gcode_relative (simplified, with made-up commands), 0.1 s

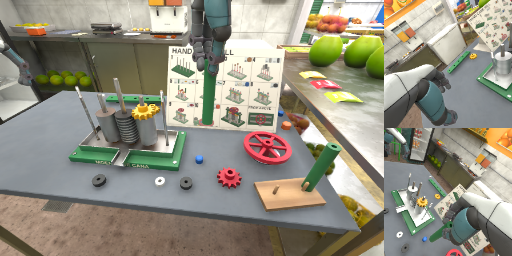R 625 21 306, -1 -1 -100, 88 47 -2, 12, tips 23 42 153, 34 72 154, 8 77 155. L 673 602 214, 1 1 -100, -97 26 -1, 62, tips 21 -17 153, 34 -99 155, 9 -99 154. Base. Head 7 36. Camera 279 11 398, 80 11 -59, 13 -99 0

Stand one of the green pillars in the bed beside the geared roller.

T1 G91 G1 X8.2 Y18.2 Z9.5 A-0.2 B0.0 C-3.9 S0.0
